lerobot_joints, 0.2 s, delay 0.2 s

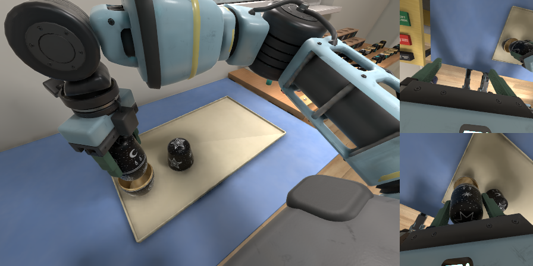R joints 145 18 -87 99 104 -94 36, 501 -28 138, 1 0 -100, 72 -70 0, 69. L joints 165 44 -81 102 -56 115 -112, 445 221 325, 0 0 -100, 0 -100 0, 110. Torso joints 175. Base. Head -34 45. Camera 256 -45 395, 59 -39 -71, -56 -83 0
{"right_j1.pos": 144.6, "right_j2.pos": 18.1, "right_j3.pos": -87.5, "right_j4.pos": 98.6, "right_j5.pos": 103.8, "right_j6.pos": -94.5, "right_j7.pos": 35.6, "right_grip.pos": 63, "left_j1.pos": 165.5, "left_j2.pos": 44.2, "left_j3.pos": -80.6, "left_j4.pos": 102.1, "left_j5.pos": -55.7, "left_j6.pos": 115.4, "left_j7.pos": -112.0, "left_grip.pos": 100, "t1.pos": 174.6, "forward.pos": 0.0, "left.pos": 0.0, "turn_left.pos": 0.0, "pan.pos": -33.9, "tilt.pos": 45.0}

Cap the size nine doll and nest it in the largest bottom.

{"right_j1.pos": 143.6, "right_j2.pos": 18.1, "right_j3.pos": -88.0, "right_j4.pos": 99.1, "right_j5.pos": 102.8, "right_j6.pos": -93.8, "right_j7.pos": 35.9, "right_grip.pos": 52, "left_j1.pos": 165.4, "left_j2.pos": 44.2, "left_j3.pos": -80.6, "left_j4.pos": 102.1, "left_j5.pos": -55.7, "left_j6.pos": 115.4, "left_j7.pos": -112.0, "left_grip.pos": 100, "t1.pos": 174.6, "forward.pos": 0.0, "left.pos": 0.0, "turn_left.pos": 0.0, "pan.pos": -33.9, "tilt.pos": 45.0}
